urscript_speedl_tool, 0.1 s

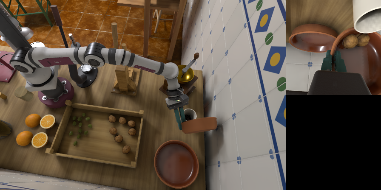R 177 683 200, 26 67 -69, 96 -9 28, 6. Camera 805, 1 89 46, 100 -1 0

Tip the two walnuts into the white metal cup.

speedl(in_tool([0.021, 0.013, -0.036, 0.04, -0.61, -0.16]), a=5)
rq_move(254)
